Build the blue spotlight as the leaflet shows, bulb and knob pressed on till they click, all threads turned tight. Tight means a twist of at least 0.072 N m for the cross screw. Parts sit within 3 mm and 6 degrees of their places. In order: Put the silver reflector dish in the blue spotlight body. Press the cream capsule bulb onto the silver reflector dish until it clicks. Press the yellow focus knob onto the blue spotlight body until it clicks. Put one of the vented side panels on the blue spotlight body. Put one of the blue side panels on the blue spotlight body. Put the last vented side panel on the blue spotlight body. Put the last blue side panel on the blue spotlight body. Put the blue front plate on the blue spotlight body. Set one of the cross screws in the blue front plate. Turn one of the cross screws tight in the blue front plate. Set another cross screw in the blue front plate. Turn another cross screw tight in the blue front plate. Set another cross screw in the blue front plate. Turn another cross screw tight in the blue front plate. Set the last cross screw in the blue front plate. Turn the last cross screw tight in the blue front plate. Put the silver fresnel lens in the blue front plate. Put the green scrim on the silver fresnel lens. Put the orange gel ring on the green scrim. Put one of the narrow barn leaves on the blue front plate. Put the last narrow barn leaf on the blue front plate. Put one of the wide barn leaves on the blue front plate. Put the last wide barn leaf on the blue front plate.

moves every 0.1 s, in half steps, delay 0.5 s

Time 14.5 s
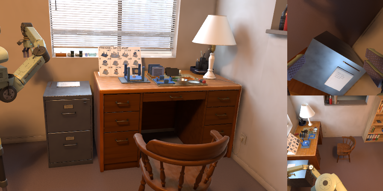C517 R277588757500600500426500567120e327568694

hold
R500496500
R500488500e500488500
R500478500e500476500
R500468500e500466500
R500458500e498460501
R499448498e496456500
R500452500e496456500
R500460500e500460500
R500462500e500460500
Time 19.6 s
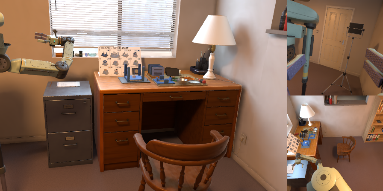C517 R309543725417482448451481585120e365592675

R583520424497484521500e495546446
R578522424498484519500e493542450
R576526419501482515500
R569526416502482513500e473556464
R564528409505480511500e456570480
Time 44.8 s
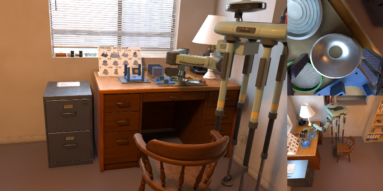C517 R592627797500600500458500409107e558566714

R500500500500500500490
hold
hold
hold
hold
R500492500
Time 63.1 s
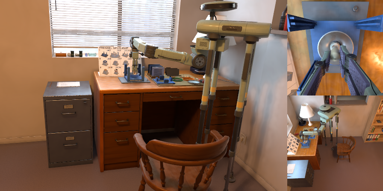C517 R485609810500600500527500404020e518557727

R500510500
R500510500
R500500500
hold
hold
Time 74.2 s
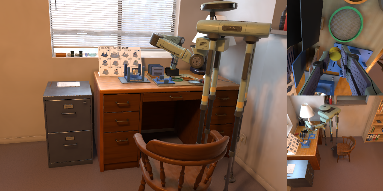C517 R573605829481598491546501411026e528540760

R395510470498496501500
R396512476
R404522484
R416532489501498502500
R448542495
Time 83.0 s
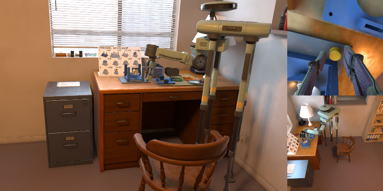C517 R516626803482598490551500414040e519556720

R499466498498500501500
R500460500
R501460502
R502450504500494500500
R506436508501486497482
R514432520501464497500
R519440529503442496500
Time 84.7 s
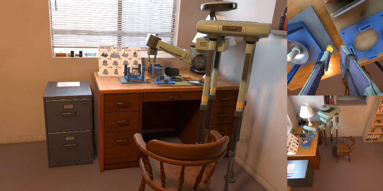C517 R524600814498599485599500485022e523541732

R514498524505426502500e501500506
R514496524504426504500e497508508
R516496523503428505500e497506508
R516498523502428504500e497508513
R517498525502428504500e497508517
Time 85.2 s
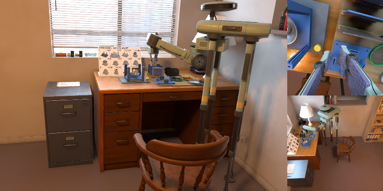C517 R528599819504600491589500546022e523539735

R516500528503428505500e503496519
R519500529501430506500e504498525
R519504529500438504500e499512530
R514518524499452503500
R511530517501472502500
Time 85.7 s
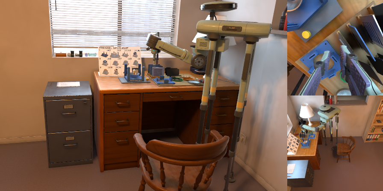C517 R532598826505600498539500592022e523541737

R506522508501486502500
hold
R500500500
hold
R500502500
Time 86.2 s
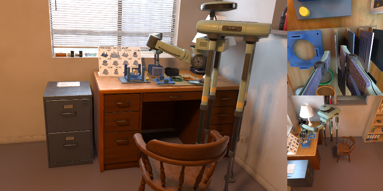C517 R537600834501600500478500598022e523542744

R500516500
R500532500
R501538502
R500536500
R500522500
hold
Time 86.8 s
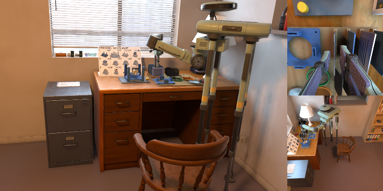C517 R537603835500600500475500597022e523542745

hold
R500500500500500500478
hold
hold
hold
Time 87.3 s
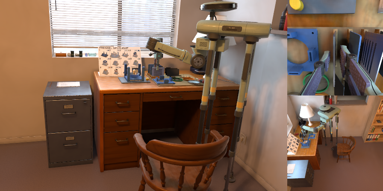C517 R537611835500600500475500597022e522546746

hold
hold
hold
hold
hold
hold
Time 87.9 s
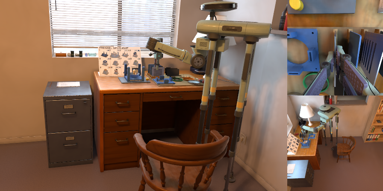C517 R537611835500600500475500597003e522546746

R500486500
R500474500
R500468500
R500468500
R500468500
R497470499
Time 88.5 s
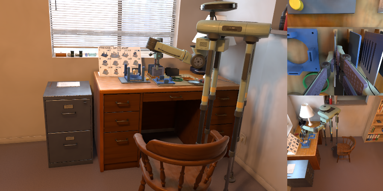C517 R537611835500600500475500597002e522546746

R489470496500506500500
R479470490500516500500
R467464483500532500500
R456458480500546500500
R451454478500558500500
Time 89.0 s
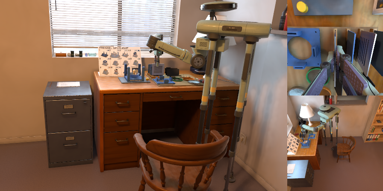C517 R537603835500600500475500597002e523542745

R451454478500566500500
R452456477500570500500
R452458477500570500500
R455458478498568501500e497508495
R453456479498570501500
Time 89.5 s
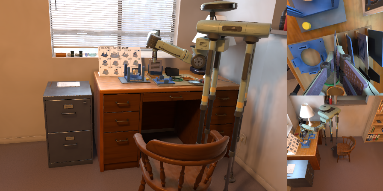C517 R529592831500600500503500600002e523541741

R453456479500570500500
R451456478500566500500
R444462474501564502500
R446474473501558502500e505482488
R464504482500538500500e505484484
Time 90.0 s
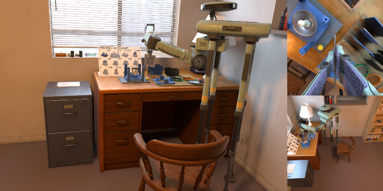C517 R516580824501600500564500577002e522542737

R483528493
R495528498498504501500
hold
hold
hold
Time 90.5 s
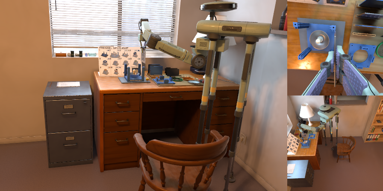C517 R503571818501600500594499533002e523540736

R500500500
R500504500
R500508500
R498510501
R498510501
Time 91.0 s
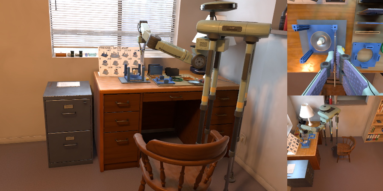C517 R501575817501600499596500527002e523541734

R500510500
R502510499
R500510500
R500510500
R500510500
R500510500
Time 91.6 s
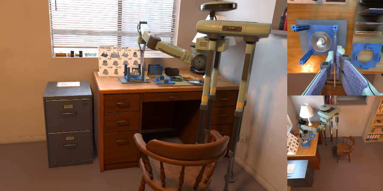C517 R501577817501600499596500527002e522542734

hold
hold
hold
R500520500
R500542500
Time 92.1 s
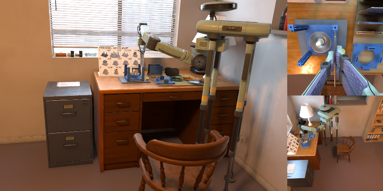C517 R501580817501600499596500527002e522543733

R500556500
R500562500
R500560500
R500556500
R500544500
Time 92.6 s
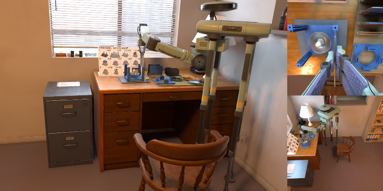C517 R501582817501600499596500527002e521544733

R500532500
R500524500
R500518500
R500510500
hold
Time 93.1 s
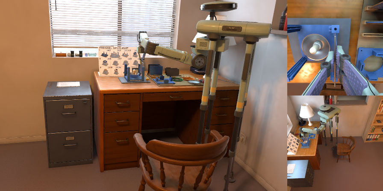C517 R501599817501600499596500527002e519552731

hold
R500500500500500500514
hold
hold
hold
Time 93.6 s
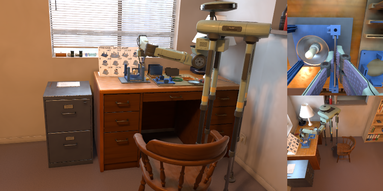C517 R501605817501600499596500527002e519555730

hold
hold
hold
hold
R500486500
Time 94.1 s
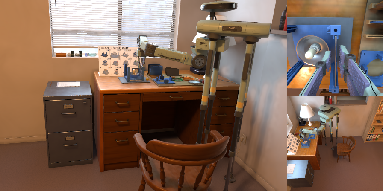C517 R501605817501600500596500527020e519555730

R500472500
R500466500
R501468502
R507458505500506500500
R518454513500514500503
R539470527500532500500
R554492540500552500500
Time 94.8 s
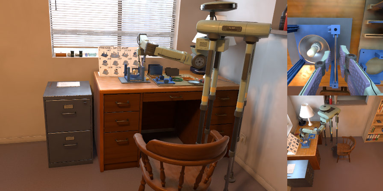C517 R501601817501600499596500527020e519554730

R556508543500562500500
R554512540500566500500
R549512535500566500500
R549512535502568499500e505494531
R547514535502566499500e506490529
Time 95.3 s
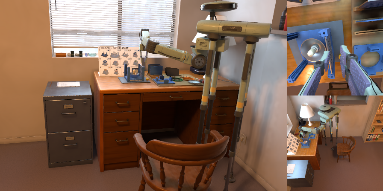C517 R507592822500600500600500509023e520549734

R547512535500566500500
R550512537500568500500
R550514537502564499500
R554514540502562499500
R551514539500554500500
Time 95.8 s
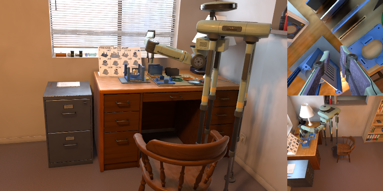C517 R521595833500600500586500449023e520550743

R540518531500540500500
R529522521500524500500
R516516510502510499500
hold
R500500500500500500500
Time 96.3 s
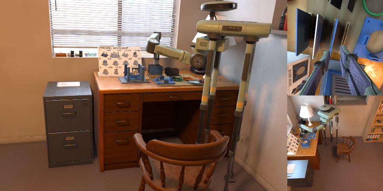C517 R535599843500600500541500409023e522552754

hold
R498502501
R498516501
R498532501
R498538501
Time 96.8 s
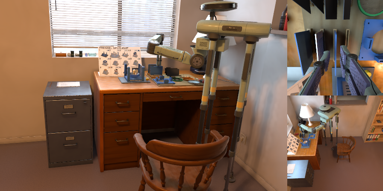C517 R540602847500600500526500403023e523554759

R500534500
R502522499
hold
hold
R500498500500500500477
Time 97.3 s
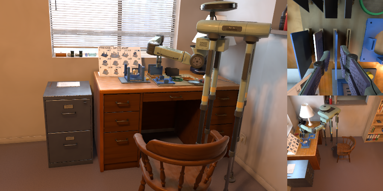C517 R540607847500600500526500403023e523556759

hold
hold
hold
hold
hold
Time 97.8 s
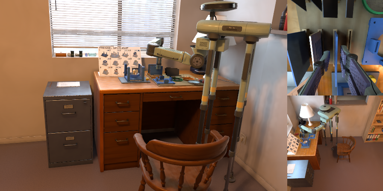C517 R540611847500600500526500403023e522558759

hold
hold
hold
hold
R500486500
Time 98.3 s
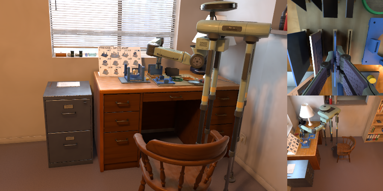C517 R540611847500600500526500403003e522558759

R500470500
R500454500
R500440500
R500422500
R498408501
R492400497
R478404493
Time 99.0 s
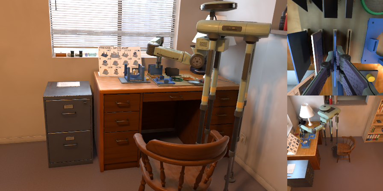C517 R540607847500600500526500403002e522557759

R453422483
R429442475
R413468470
R405490467
R402502467
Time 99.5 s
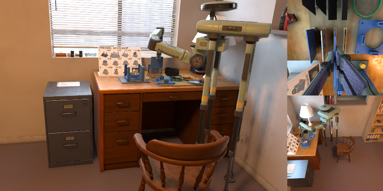C517 R539585847500600500526500403002e525546760

R402502467501498502500
R401502465
R403504464
R408504468
R418504472498498501500
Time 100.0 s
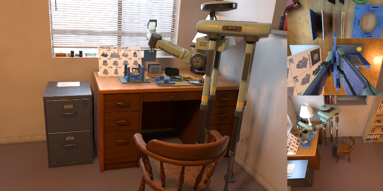C517 R520572840501600500526500403002e526541755

R440508479
R460510487
R479506495
hold
hold
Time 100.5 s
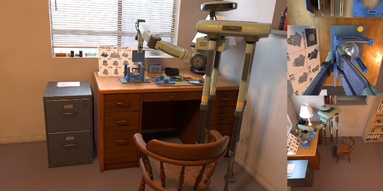C517 R493573830501600500526500404002e524542751

hold
R500500500
R500504500
R498508501
R498510501
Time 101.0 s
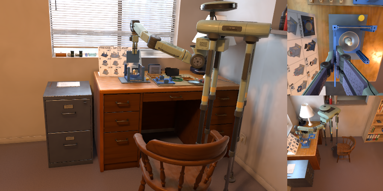C517 R483575827501600500527499404002e524543752

R498508501
R499508498
R499508498
R500510500
R500510500
